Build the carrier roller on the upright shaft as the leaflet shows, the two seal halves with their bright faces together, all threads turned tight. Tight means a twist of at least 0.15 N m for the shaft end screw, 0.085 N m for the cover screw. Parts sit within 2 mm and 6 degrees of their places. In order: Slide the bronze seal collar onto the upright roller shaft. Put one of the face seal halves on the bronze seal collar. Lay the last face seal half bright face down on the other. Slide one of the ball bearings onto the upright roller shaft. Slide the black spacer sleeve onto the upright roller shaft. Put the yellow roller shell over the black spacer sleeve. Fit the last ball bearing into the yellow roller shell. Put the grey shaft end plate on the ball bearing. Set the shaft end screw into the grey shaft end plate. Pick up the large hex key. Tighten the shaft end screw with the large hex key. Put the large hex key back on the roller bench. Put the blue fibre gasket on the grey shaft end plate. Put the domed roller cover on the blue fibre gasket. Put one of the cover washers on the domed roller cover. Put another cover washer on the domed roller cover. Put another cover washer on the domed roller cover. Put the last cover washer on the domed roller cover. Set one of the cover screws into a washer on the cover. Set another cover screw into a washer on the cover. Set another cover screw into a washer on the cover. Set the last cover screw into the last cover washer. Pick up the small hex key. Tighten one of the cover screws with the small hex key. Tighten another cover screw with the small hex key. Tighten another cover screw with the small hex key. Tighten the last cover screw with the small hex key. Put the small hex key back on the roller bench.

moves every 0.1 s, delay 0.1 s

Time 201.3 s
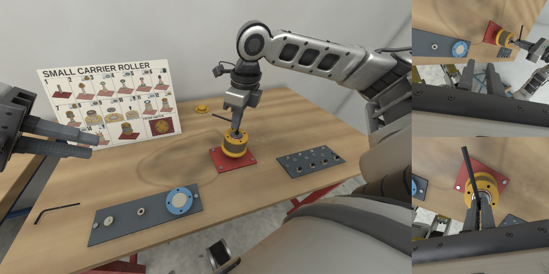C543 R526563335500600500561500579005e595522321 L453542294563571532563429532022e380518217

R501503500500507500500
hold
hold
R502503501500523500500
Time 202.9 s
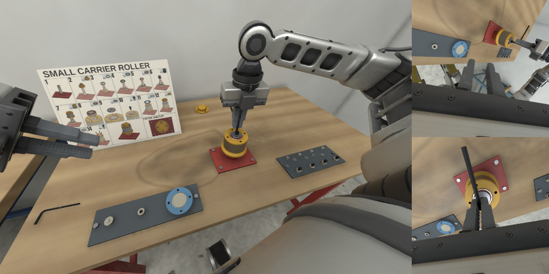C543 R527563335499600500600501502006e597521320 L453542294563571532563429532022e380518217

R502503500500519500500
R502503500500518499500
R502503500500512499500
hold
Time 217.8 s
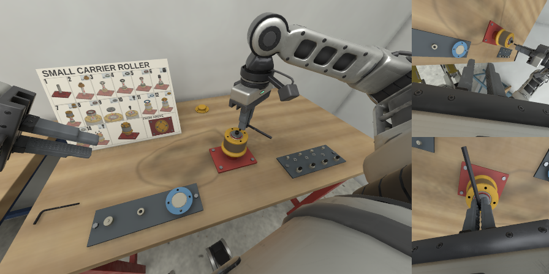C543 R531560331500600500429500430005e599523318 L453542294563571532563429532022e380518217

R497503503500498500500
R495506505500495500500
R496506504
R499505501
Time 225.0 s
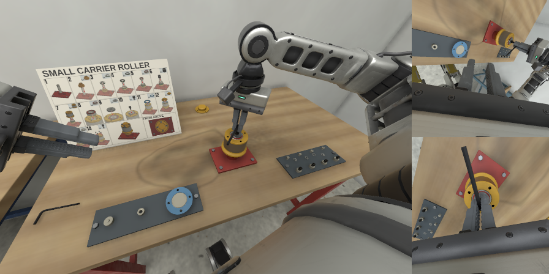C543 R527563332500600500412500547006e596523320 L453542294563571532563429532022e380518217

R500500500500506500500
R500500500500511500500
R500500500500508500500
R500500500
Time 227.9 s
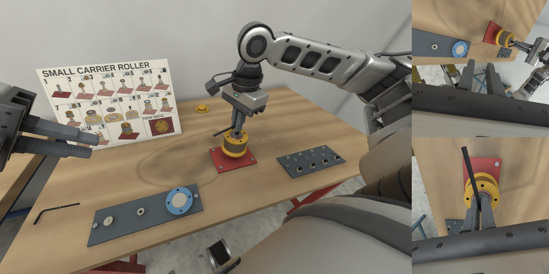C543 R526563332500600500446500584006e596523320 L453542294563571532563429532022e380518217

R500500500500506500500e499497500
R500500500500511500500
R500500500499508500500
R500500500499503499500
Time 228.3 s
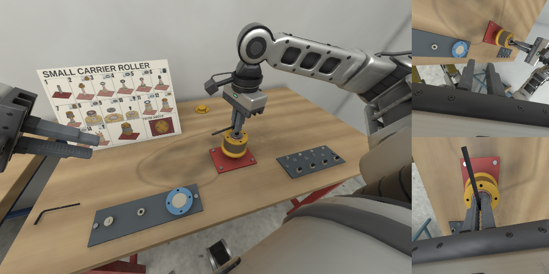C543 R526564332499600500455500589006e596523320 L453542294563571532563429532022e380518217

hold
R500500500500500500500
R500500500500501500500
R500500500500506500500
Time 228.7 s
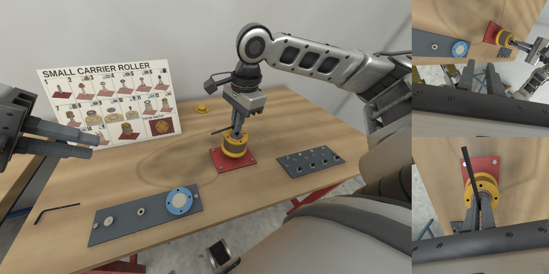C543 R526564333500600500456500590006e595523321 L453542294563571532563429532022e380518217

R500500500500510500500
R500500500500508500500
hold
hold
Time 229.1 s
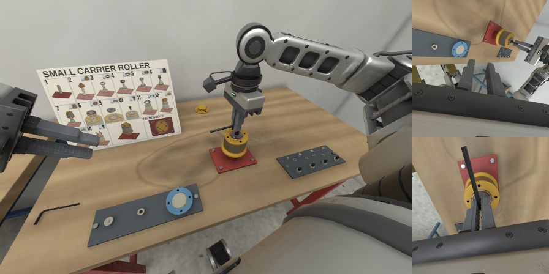C543 R526564333500600500466500594006e595523321 L453542294563571532563429532022e380518217

R500500500500506500500
R500500500500510500500
R500500500500508500500
hold
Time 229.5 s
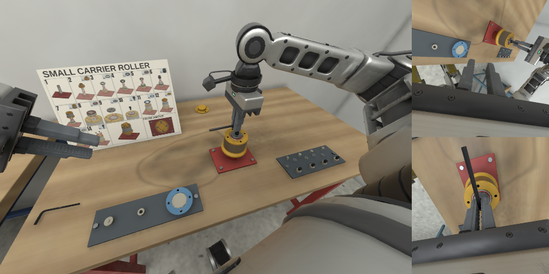C544 R526564333500600500475500597006e595523321 L453542294563571532563429532022e380518217

hold
R500500500499506500500
R500500500499511500500
R500500500500508500500
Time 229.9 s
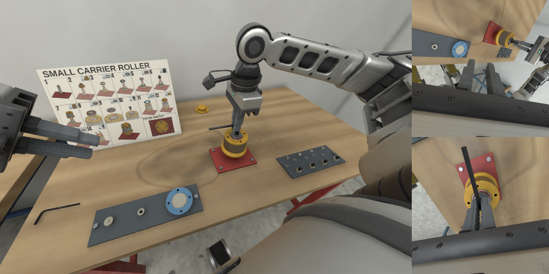C544 R526564333500600500484500599006e595523321 L453542294563571532563429532022e380518217

hold
hold
R500500500500506500500
R500500500500511500500
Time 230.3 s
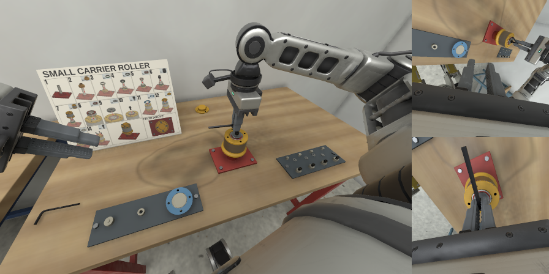C544 R526564333500600500489500599006e595523321 L453542294563571532563429532022e380518217

R500500500499508500500
hold
hold
R500500500500506500500
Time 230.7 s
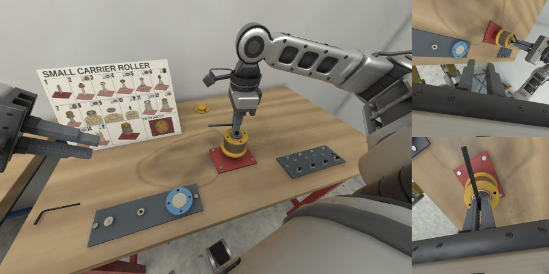C544 R526564333500600500496500600006e595523321 L453542294563571532563429532022e380518217

R500500500500511500500
R500500500500508500500
hold
hold
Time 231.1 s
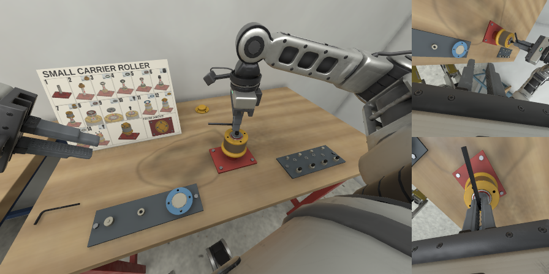C544 R526564333500600500506500600006e595523321 L453542294563571532563429532022e380518217

R500500500500506500500
R500500500500511500500e501496499
R500500500500508500500
R500500500499503500500
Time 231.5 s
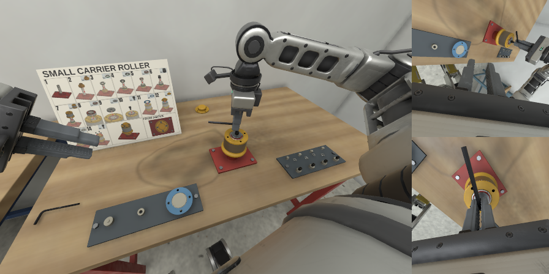C544 R526564334500600501516499599006e595522321 L453542294563571532563429532022e380518217

hold
hold
R500500500500506500500
R500500500500511500500
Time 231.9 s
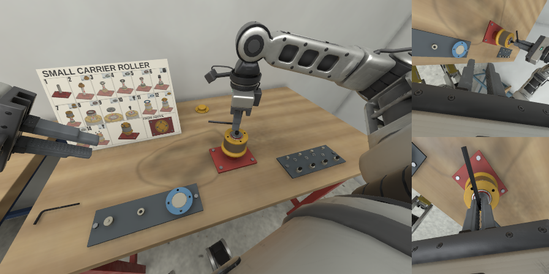C543 R526564334500600500520500598006e595522321 L453542294563571532563429532022e380518217

R500500500500508500500
hold
hold
R500500500500506500500
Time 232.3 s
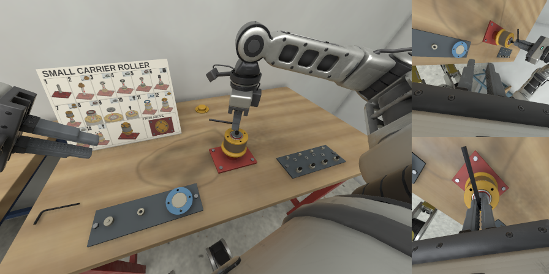C543 R526564334500600500527500596006e595522321 L453542294563571532563429532022e380518217

R500500500500511500500
R500500500500508500500
hold
hold
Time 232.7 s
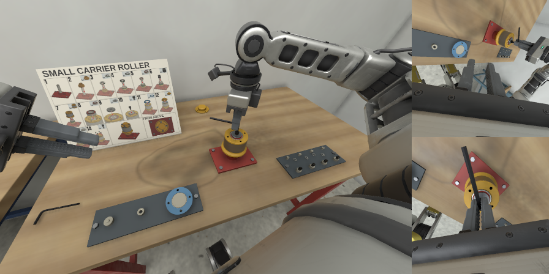C544 R526564334500600500537500593006e595522321 L453542294563571532563429532022e380518217

R500500500499506500500
R500500500499511500500
R500500500500509500500
hold
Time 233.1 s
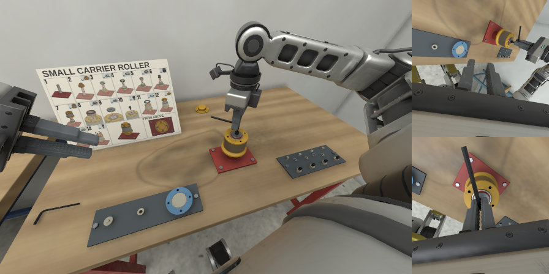C544 R526564334500600500546500589006e595522321 L453542294563571532563429532022e380518217

hold
R500500500500506501500
R500500500500510501500
R500500500500508500500
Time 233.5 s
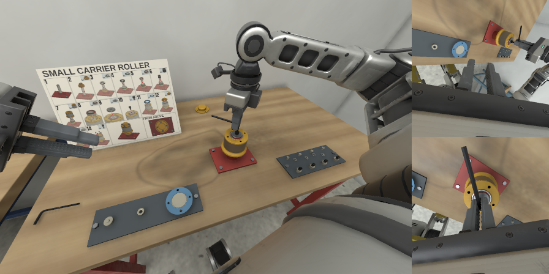C543 R526564334500600500553500585006e596522321 L453542294563571532563429532022e380518217

hold
hold
R500500500499506500500
R500499500499510500500
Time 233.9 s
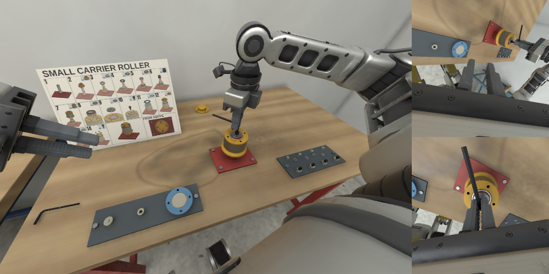C543 R526564335500600500558500581006e595522321 L453542294563571532563429532022e380518217

R500499500500508500500
hold
hold
R500499500500506501500
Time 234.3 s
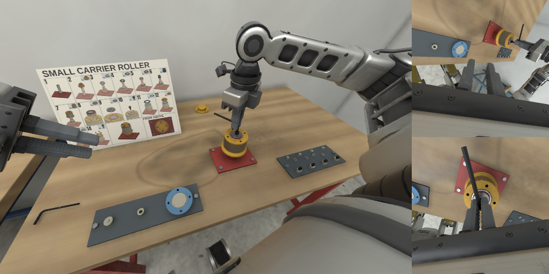C544 R526564335500600500564500577006e595522321 L453542294563571532563429532022e380518217

R500499500500511501500
R500500500500508500500
hold
hold
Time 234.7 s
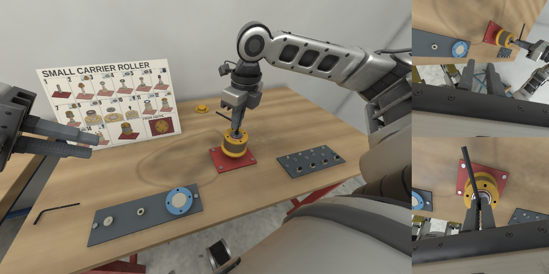C543 R526564335500600501572499570006e596522321 L453542294563571532563429532022e380518217

R500500500499506500500
R500500500499511500500
R500499500500508500500
hold
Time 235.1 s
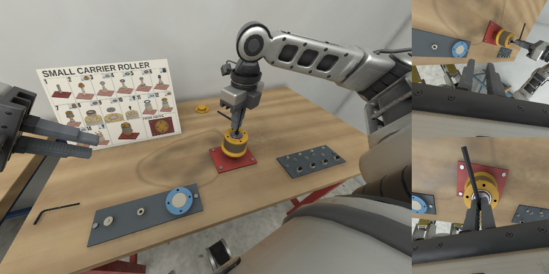C544 R526564335500600500578500562006e595522321 L453542294563571532563429532022e380518217

hold
R500499500500506501500
R500500500500511501500
R500500500500508500500
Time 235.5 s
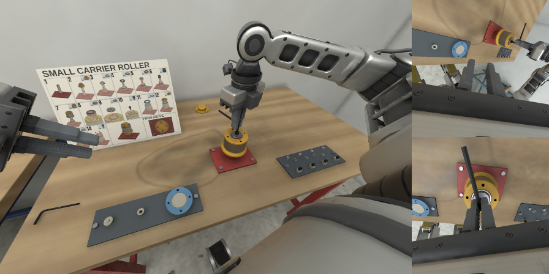C543 R527563335500600500583500556006e596522320 L453542294563571532563429532022e380518217

R500500499500503500500
hold
hold
R500500500499506500500
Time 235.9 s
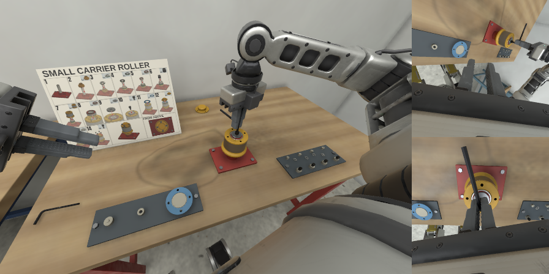C544 R527563335500600501585500553006e596522320 L453542294563571532563429532022e380518217

R500500500499511500500
R500500500500508500500
hold
hold
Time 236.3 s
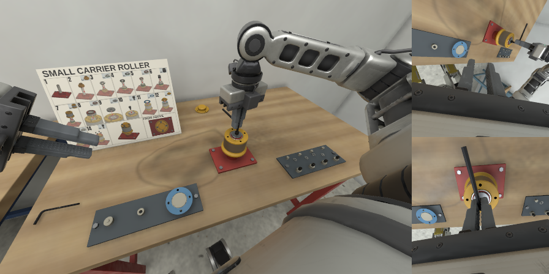C543 R527563335500600500590500544006e596522320 L453542294563571532563429532022e380518217

R500500500500506500500
R500500500500511500500
R500500500500508501500
hold
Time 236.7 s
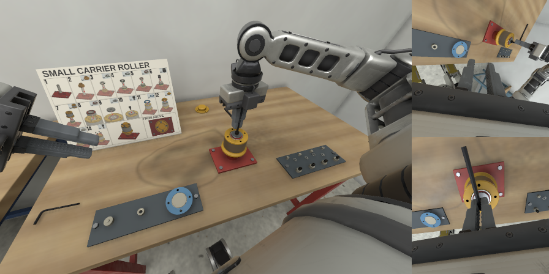C543 R527564335500600501594500535006e596522320 L453542294563571532563429532022e380518217

hold
R500500500499506500500e501495499
R500500500499511500500
R500500500500508500500
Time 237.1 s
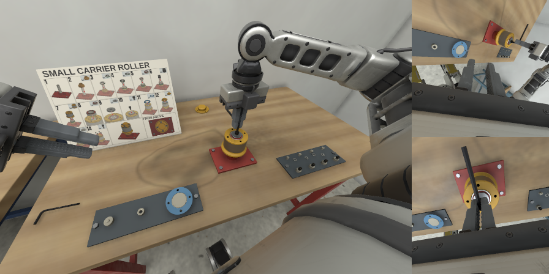C543 R527564335500600500596500527006e596521320 L453542294563571532563429532022e380518217

R500500499500503500500
hold
hold
R500500500500506500500
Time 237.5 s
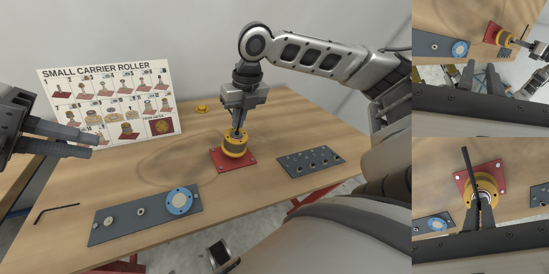C544 R527564335500600500597500524006e596521320 L453542294563571532563429532022e380518217

R500500500500511500500
R500500500500508500500
hold
hold
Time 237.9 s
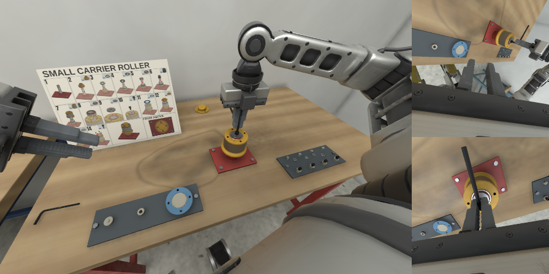C543 R527564336501600500599499514006e596521320 L453542294563571532563429532022e380518217

R500500499500506501500
R500500500500511501500
R500500500500508500500
hold
